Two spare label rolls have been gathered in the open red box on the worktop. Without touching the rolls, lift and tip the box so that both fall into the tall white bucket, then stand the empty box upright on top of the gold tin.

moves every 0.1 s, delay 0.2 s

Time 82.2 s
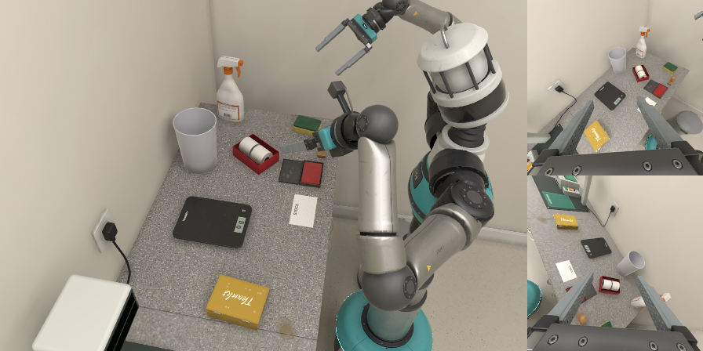C547 R547684532426560471440459569080e650680557 L522669434452567556581509558080e556675350

hold
R500503500 L500503500
R500510500e500509500 L500510500e500509500
R500518500e500517500 L500518500e500518500
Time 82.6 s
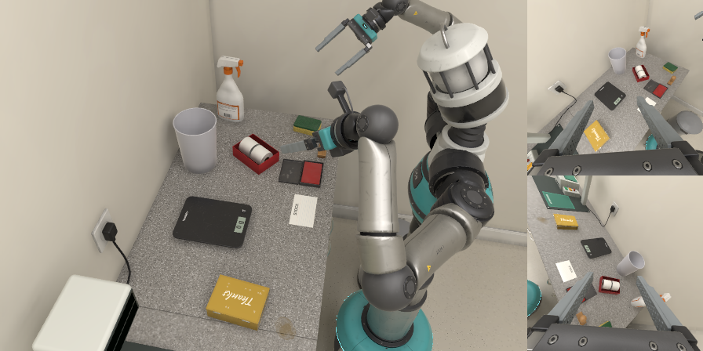C547 R547684532426560471440459569080e650680557 L522669434452567556581509558080e556675350

R500524500e501521499 L500524500e501523499
R500525500e502522499 L500525500e501524499
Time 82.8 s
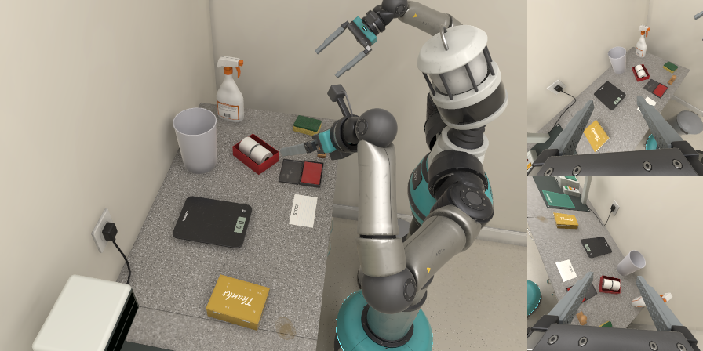C547 R547687532426560471440459568080e651682557 L522672434452567556581509558080e556677350

R500523500e501523500 L500524500e500523500
R500520500e499522500 L500520500e500521500
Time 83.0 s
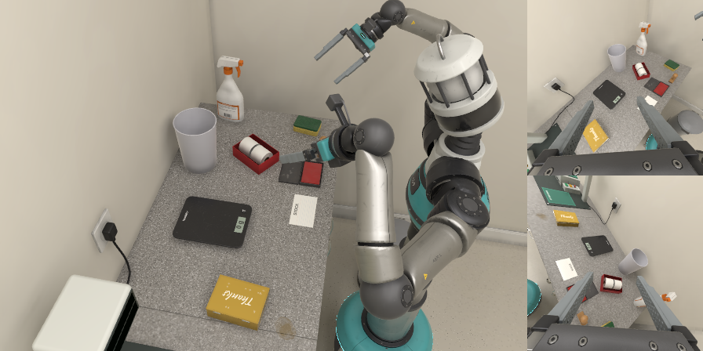C547 R547693532426560471440459568080e651686557 L522677434452568556581509558080e556682350

R500515500e496521502 L500514500e498517503
hold
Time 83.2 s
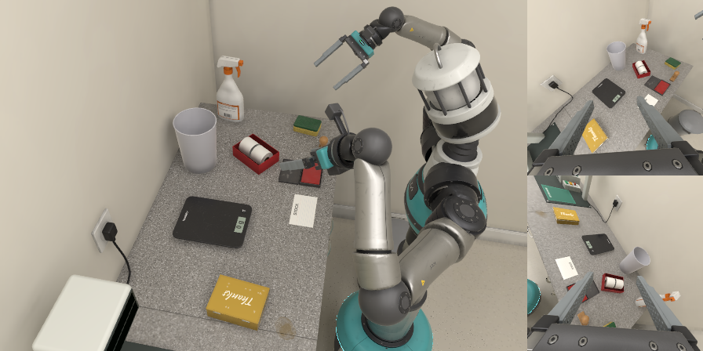C547 R547698532426560471440459568080e651691557 L522683434452567556581509558080e557687350

hold
hold
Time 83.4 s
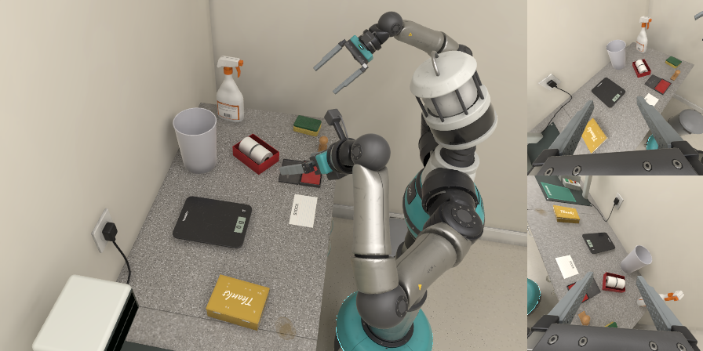C547 R547700532426560471440459569080e651696557 L522685433452567556581509558080e556691350

hold
hold
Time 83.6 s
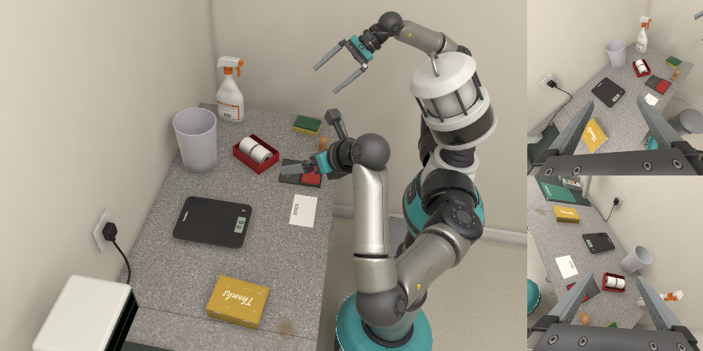C547 R547700532426560471440459569080e650697557 L522685434452567556581509558080e556691351

R497499500499502500500
R492497501499504501495
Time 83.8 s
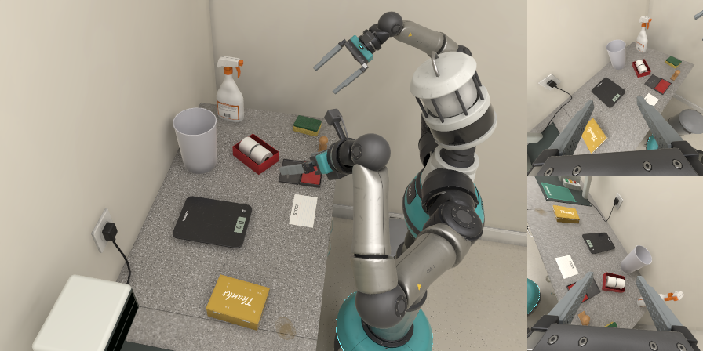C547 R547700532426560471440459569080e650697557 L522685434452567556581509558080e556691350

R482494505498508502500
R472491509496512502494
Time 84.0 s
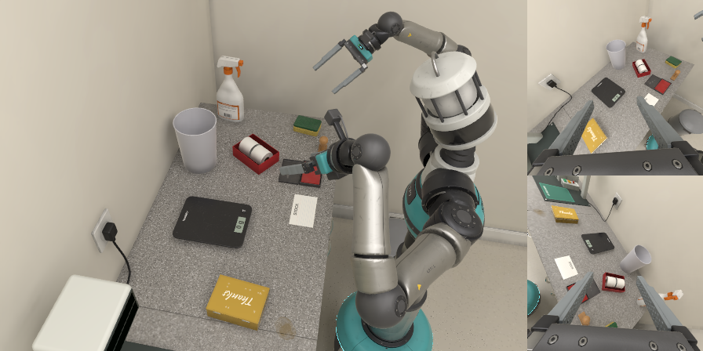C547 R546700532425560472441460570080e650697557 L522685434452567556581509558080e556691350

R463491510495515503500
R458495509495517503495
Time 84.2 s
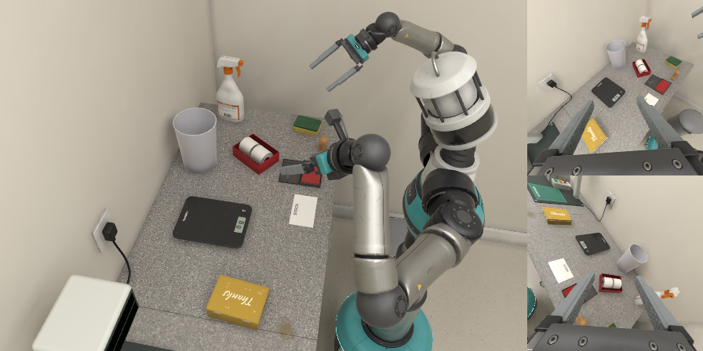C547 R541698533423558476447460575071e647697558 L522685433452567556581509558080e556691350

R456502506495517504500
R456508504495518504495
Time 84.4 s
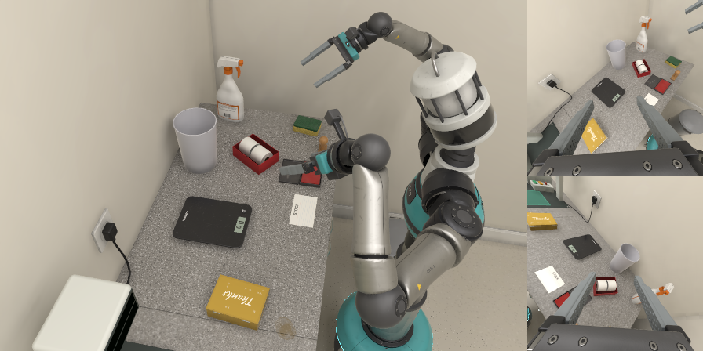C547 R533697536419556483456462582067e639698561 L522685434452567556581509558080e556691350

R457515501495518504500
R457522498495518504495
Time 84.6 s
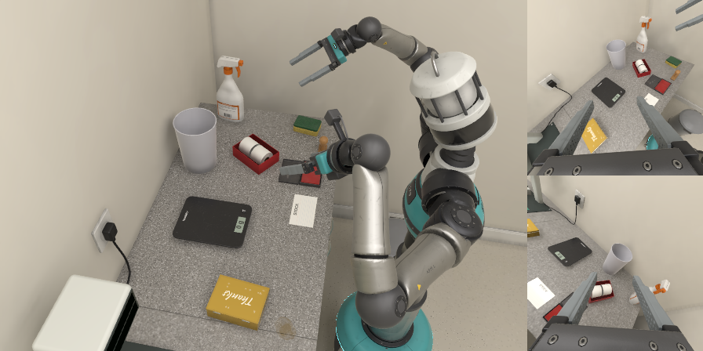C547 R523698536416553491468465588062e629702562 L522685434452567556581509558080e556691350

R459529495495518504500
R463533493495518504495
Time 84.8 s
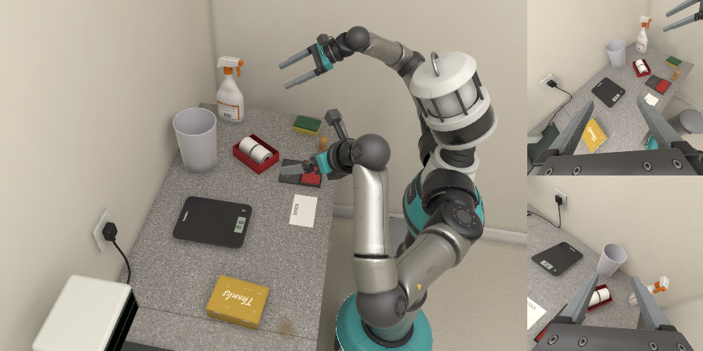C547 R514701536414551500481468593057e619705563 L522685434452567556581509558080e556691350

R469539491496518503500
R474542489496518504495
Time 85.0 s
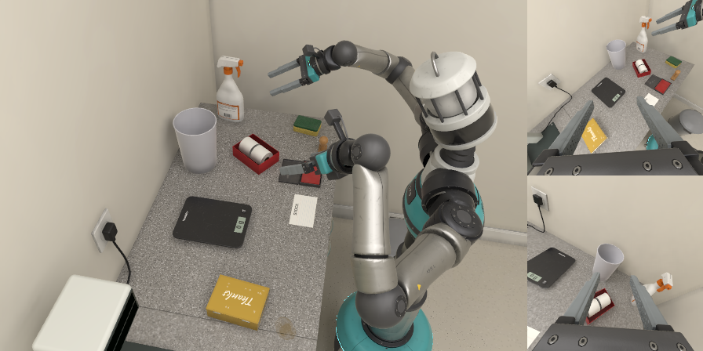C547 R505708535413549509494472596052e610710561 L522685434452567556581509558080e556691350

R481544489495518504500
R488545489495517504495
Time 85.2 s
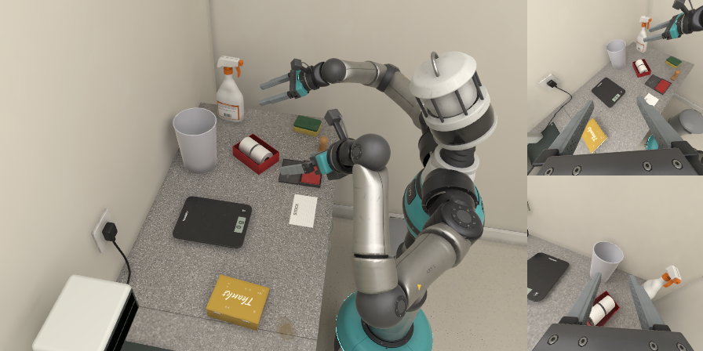C547 R499717532414548519507475597047e601715559 L522685434452567556581509558080e556691350

R495537492496514503500
R499528494497512503500e489516490
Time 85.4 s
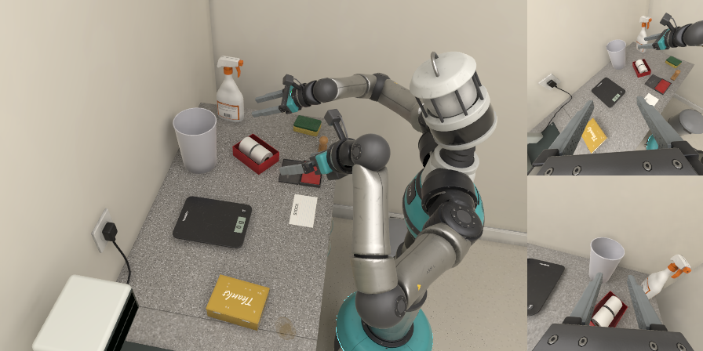C547 R495727530416547528520480596042e595721555 L522685434452567556581509558080e556691350

R500524495497510502500e490504494
R500524495497510502495e489485499
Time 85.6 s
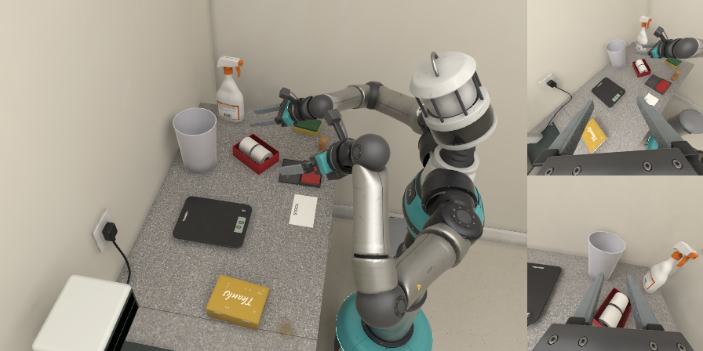C547 R494734528418546534530483594041e591727552 L522685434452567556581509558080e556691350

R500524498497510502500e488470502
R501525501497511502500e486469500
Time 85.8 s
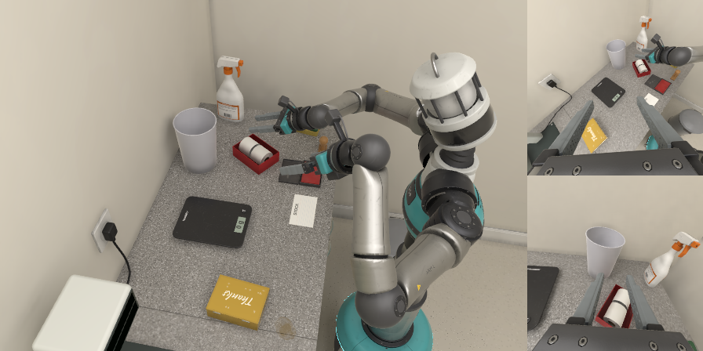C547 R494740527420546539537485592037e589728550 L522685434452568556581509558080e556692351

R501528502496512502495e482477494
R498533502495514503500e478486488
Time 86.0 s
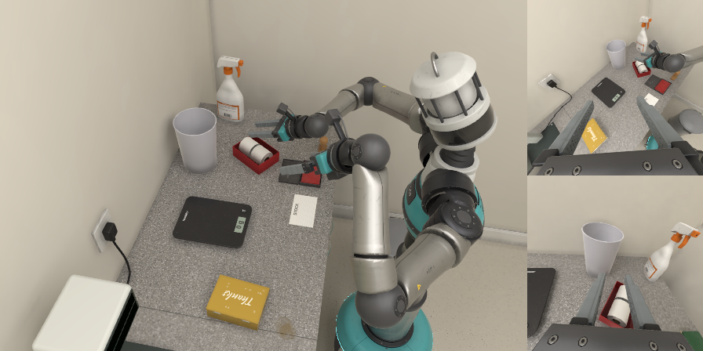C547 R494745526423545545544488589036e586722551 L522685434452567556581509558080e556691351

R496537503495515503497e475498481
R495536503495515503500e478505481
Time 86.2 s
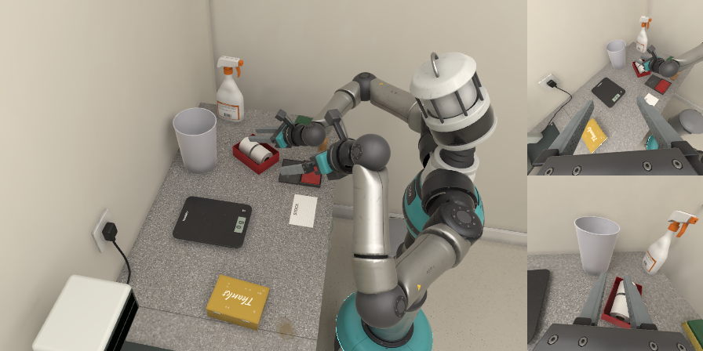C547 R494751527426545550553491585031e583717549 L522685434452567556581509558080e556692351

R496531504496513502500e483510483
R498522503497509501500e490511488
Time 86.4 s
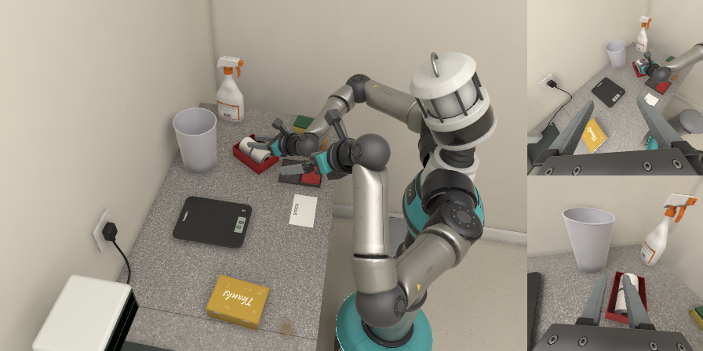C547 R493759527432546557562496578028e577716546 L522685434452567556581509558080e556691351

R500513502498505501500e495508493
R500505500499502501500e498503497
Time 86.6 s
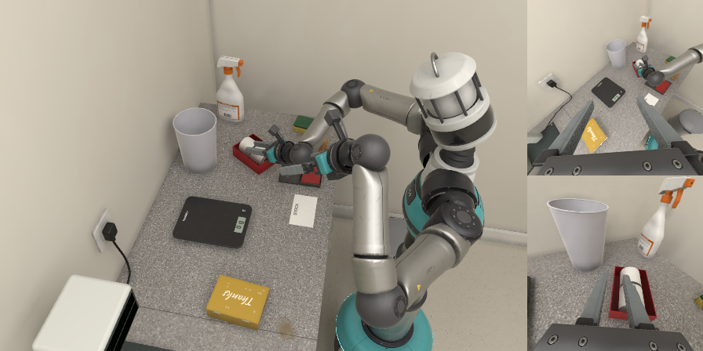C547 R492765528436546562569499572028e573718542 L522685433452567556581509558080e556692351

R500502500
hold
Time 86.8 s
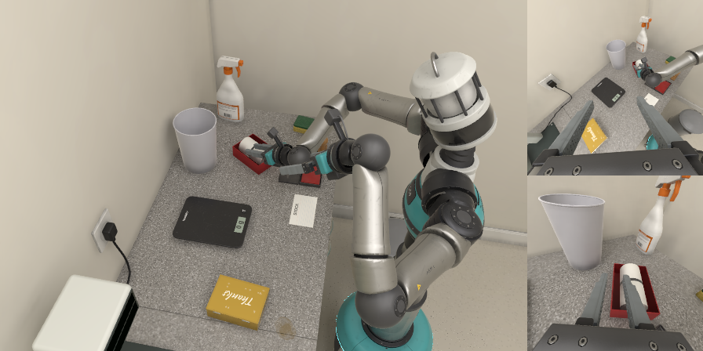C547 R492768529438547563571500570028e572720540 L522685434452567556581509558080e556691351

hold
R500504500500500500482
R499508500e498500498
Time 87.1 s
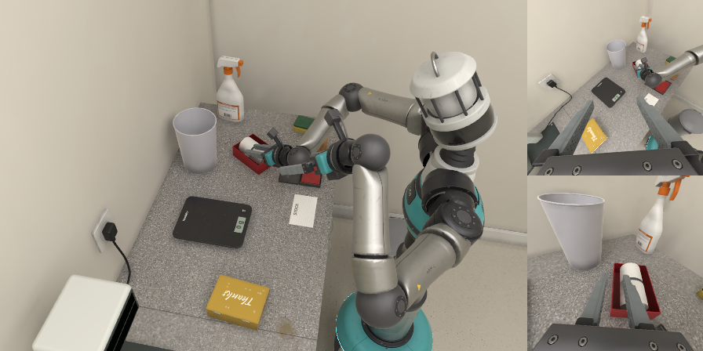C547 R492768529438547563571500570028e572720540 L522685434452567556581509558080e556691350

R497513500e496497497
R496517501500499500500e496500496
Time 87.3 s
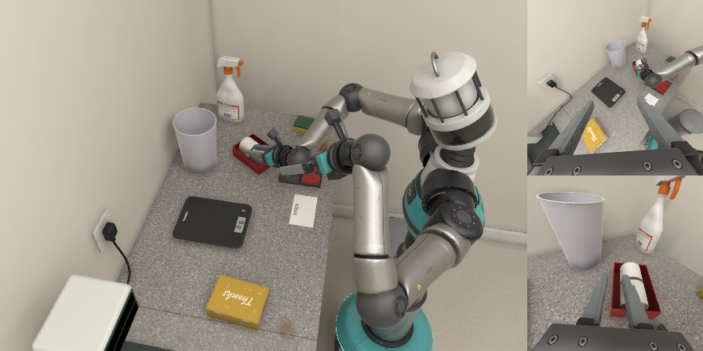C547 R492769528438547563571500570022e572720540 L522685434452567556581509558080e556691350

R496518502500499499500e497502496
R496515505e497502496
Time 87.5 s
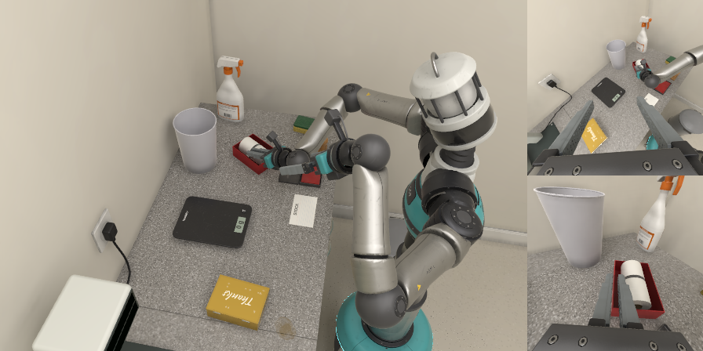C547 R491772529438547563571500570009e571720539 L522685433452567556581509558080e556691351

R495513505e497502496
R495514504e497501496
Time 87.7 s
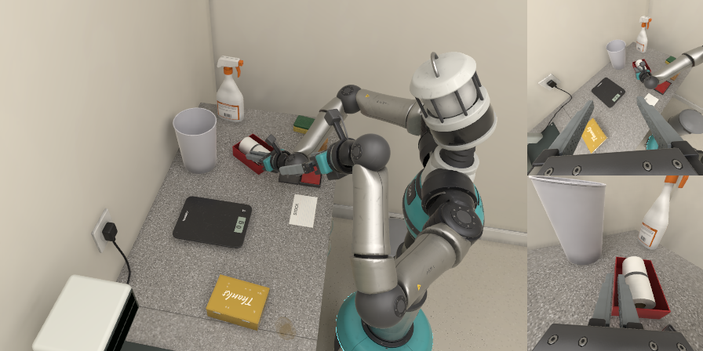C547 R491776529438547563571500571009e570720538 L522685434452567556581509558080e556691351

R496513505e497502496
R496511505e498502497
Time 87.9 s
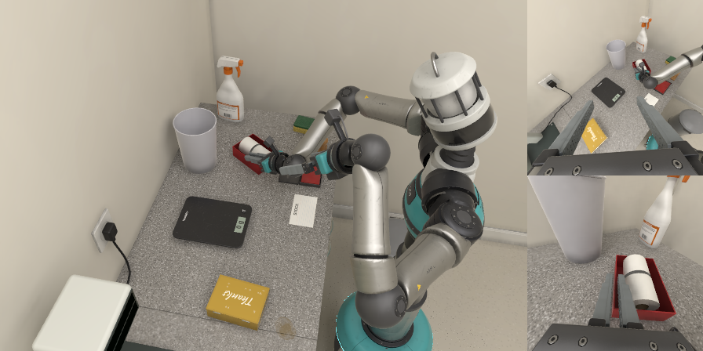C547 R489779530438547563571500571009e570721537 L522685434452567556581509558080e556691351

R497508503e497500497
R498505501
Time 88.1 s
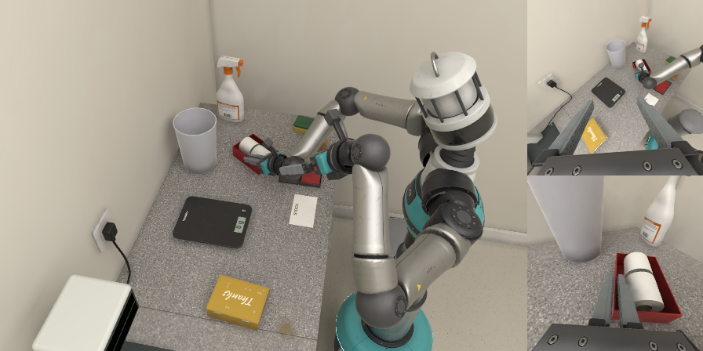C547 R489781532438547563571500570009e569721536 L522685434452567556581509558080e556691350

R499502501
hold
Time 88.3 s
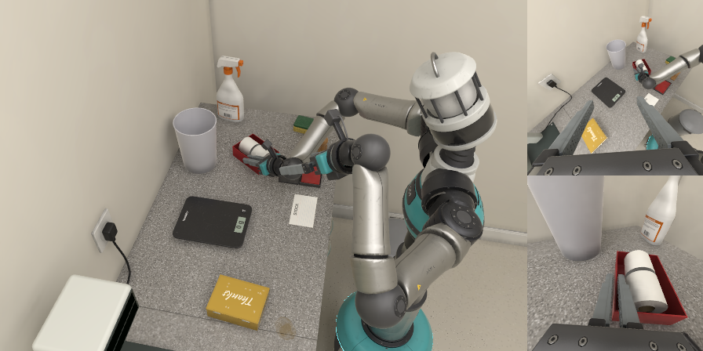C547 R488783532438547563571500571009e568721535 L522685434452567556581509558080e556692351

hold
R500500500500500500491
hold
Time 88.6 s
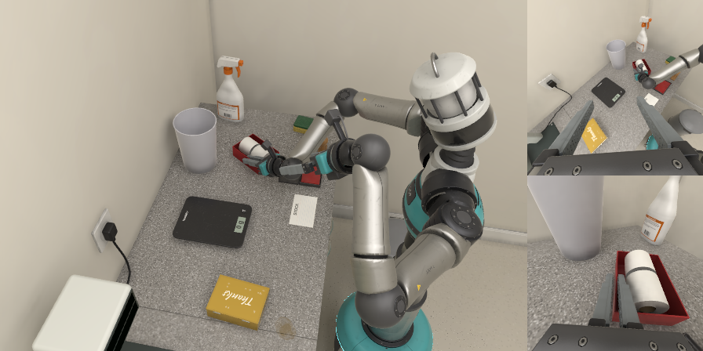C547 R488783532438547563571500571009e568721535 L522685434452567556581509558080e556692351

hold
hold
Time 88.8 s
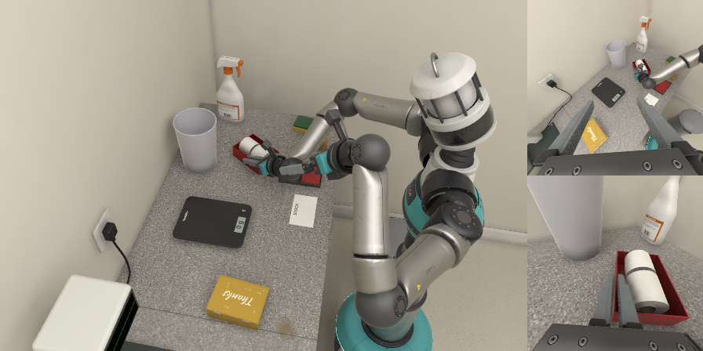C547 R488783532438547563571500571004e568721535 L522685434452567556581509558080e556692351

hold
hold
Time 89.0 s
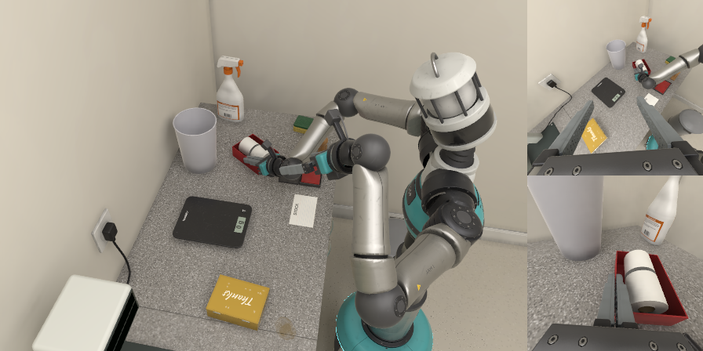C547 R488783532438547563571500571002e568721535 L522685434452567556581509558080e556692351

R500498500
R500494500499500500500e499493501
R500485499497500503500e500483505
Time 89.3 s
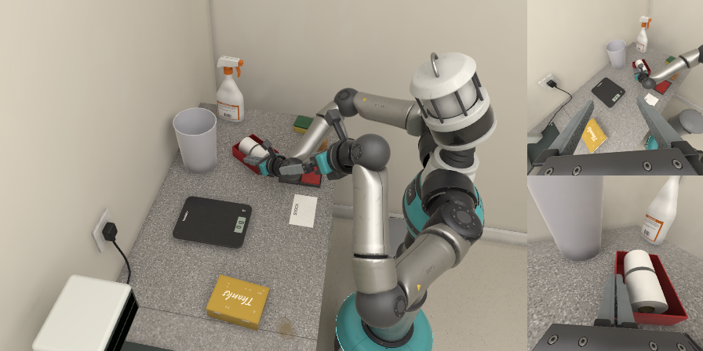C547 R488783532438547563571500571001e568721535 L522685434452567556581509558080e556692351

R500475499494500507500
R501466498492500509500
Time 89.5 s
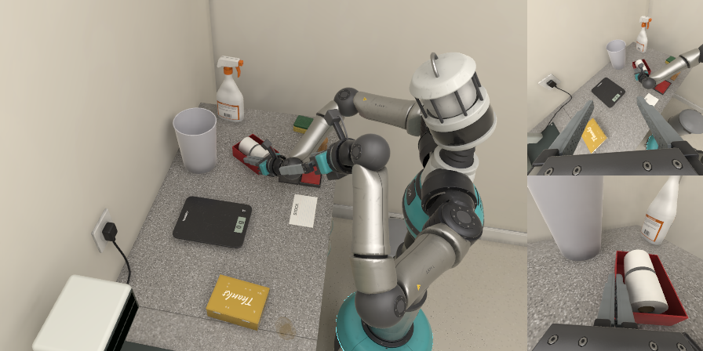C547 R488783532438548562571500571001e568720535 L522685434452568556581509558080e556691351

R501457497491499510500
R503451495491497508500
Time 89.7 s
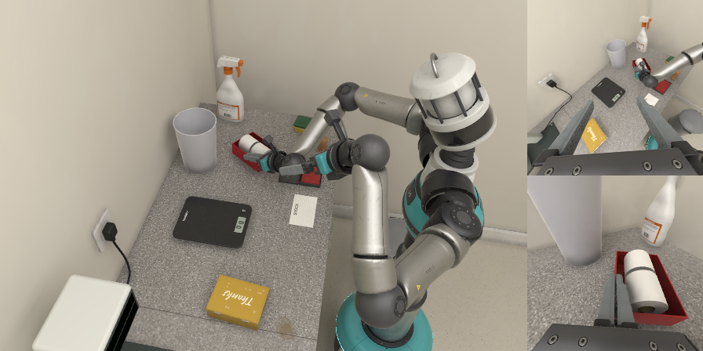C547 R488778532436548560571507570001e569716538 L522685433452567556581509558080e556692351

R504447493492494505500e519472519
R503445491493492505500
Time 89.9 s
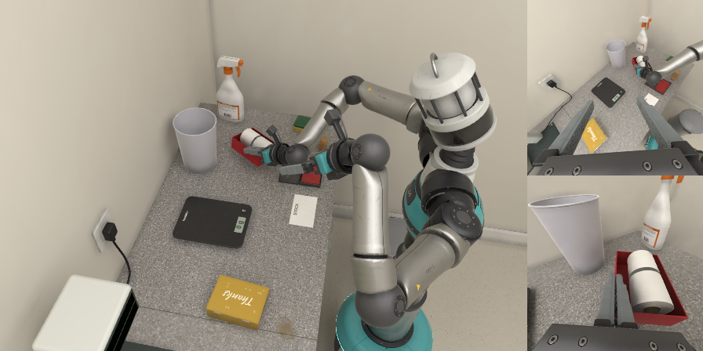C547 R488769531432547556569517570001e573713542 L522685434452567556581509558080e556692351

R503446489493492505500
R500447487492492504500
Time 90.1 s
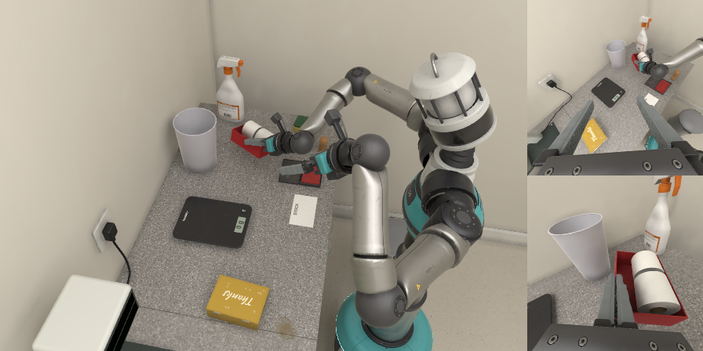C547 R489757530428548550566525571001e577707546 L522685434452567556581509558080e556692351

R495446484491490504500e516478508
R487449480489489505500e510483504
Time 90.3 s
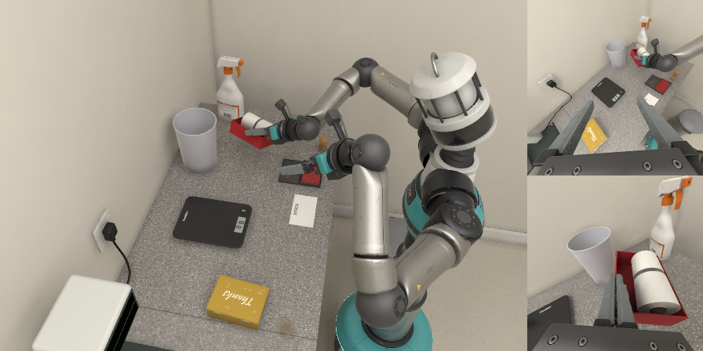C547 R490746527423548543560531573001e582702550 L522685434452567556581509558080e556692351

R478454477488489505500e501489499
R466464477488489504500
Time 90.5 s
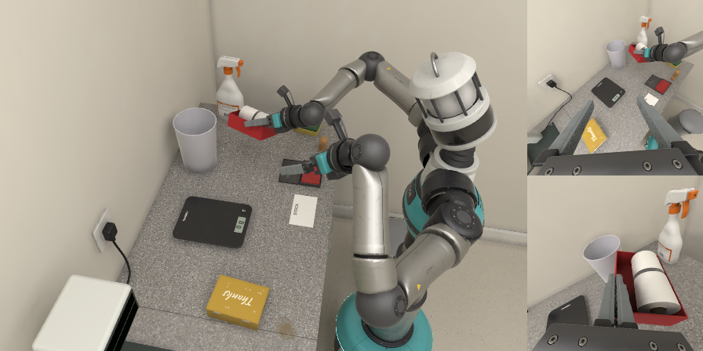C547 R489734524419548534554538575001e585698552 L522685434452567556581509558080e556691351

R457473477489489504500
R451483480490491503500
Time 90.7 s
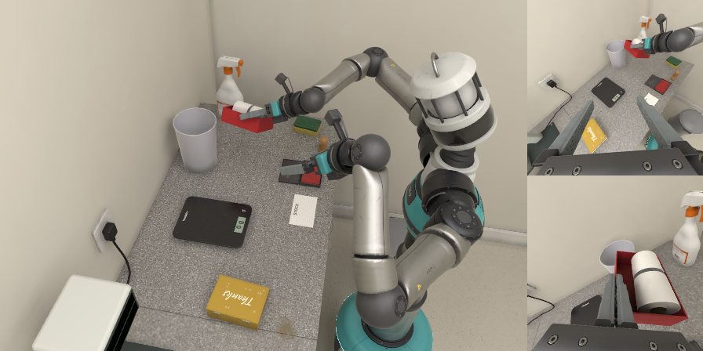C547 R484724519415548522546548575001e586695552 L522685434452567556581509558080e556692351

R448492483491492502500
R446499485492493502500e466503471
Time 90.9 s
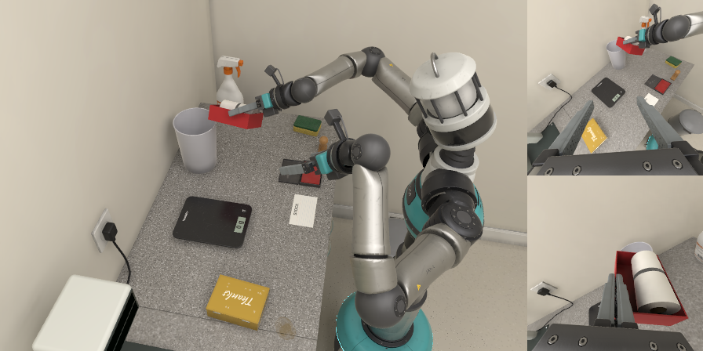C547 R475718514412547511539555574001e582694549 L522685434452567556581509558080e556692351

R446502487493494502500e466502466
R451505490494495501500
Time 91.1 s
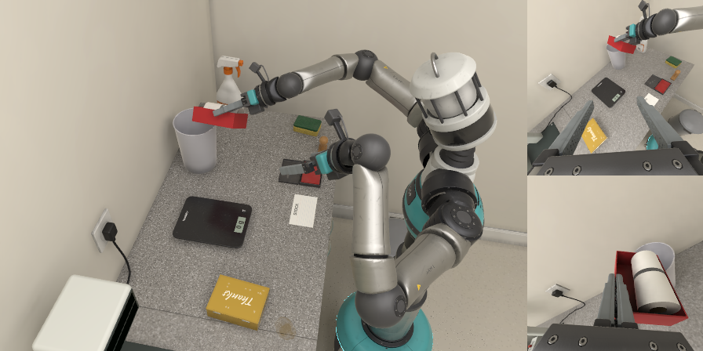C547 R464715510411546502533561572001e575695544 L522685434452567556581509558080e556692351

R459506492496496500500
R471505495497497500500
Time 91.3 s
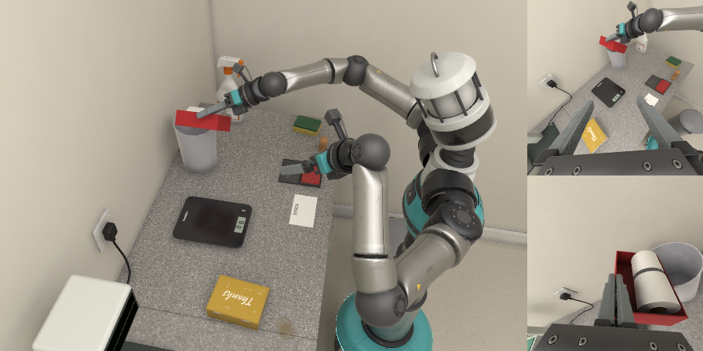C547 R452716507411545494529566569001e568695537 L522685434452567556581509558080e556691351

R482504497
R492503500
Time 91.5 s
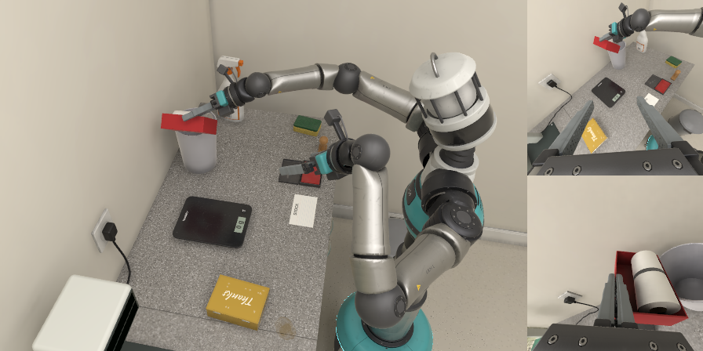C547 R443717505411545490527569567001e562696529 L522685434452567556581509558080e556692351

R498501500
hold
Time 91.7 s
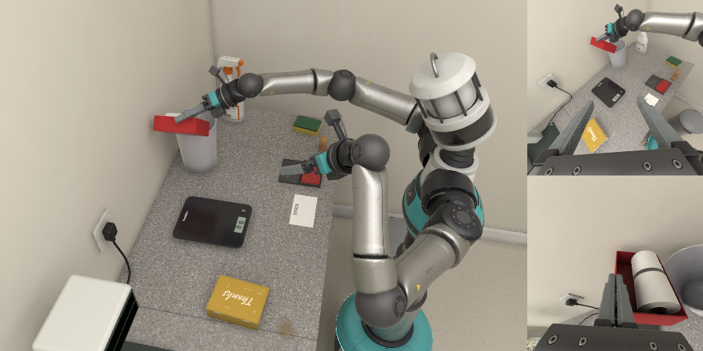C547 R439717505411544488526570566001e559698523 L522685434452567556581509558080e556692351

hold
hold
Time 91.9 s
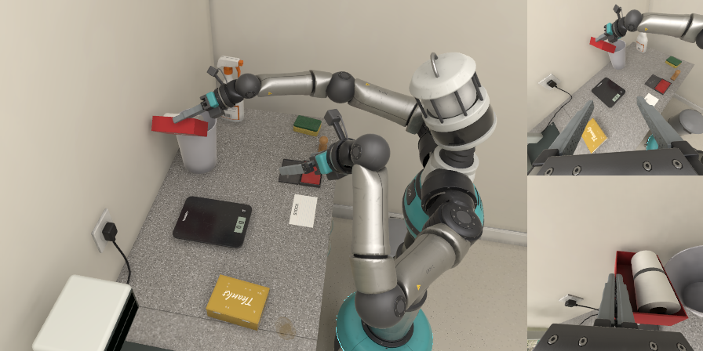C547 R438718505411544488526570566001e558698522 L522685434452567556581509558080e556692351

R500500500
R500499501499500501500
R501498502498500501500
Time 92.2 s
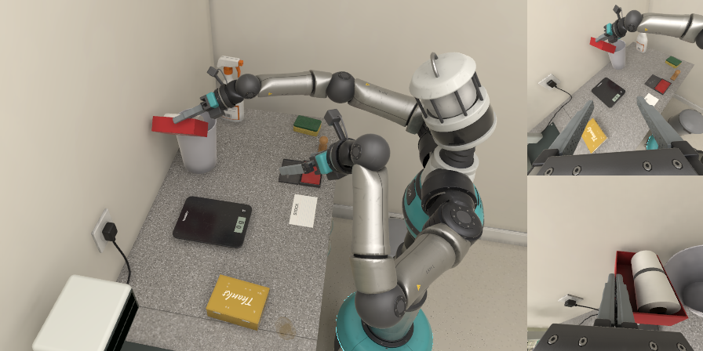C547 R438718505411544488526570566001e558698523 L522685434452567556581509558080e556692351

R501497506495501501500 L500500500
R502494509491501502500
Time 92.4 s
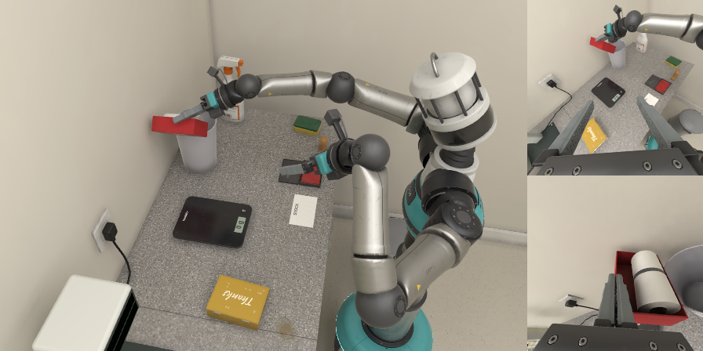C547 R438718505411544488526571566001e558698523 L522685434452567556581509558080e556692351

R503493514487501504500
R504493516484502505500
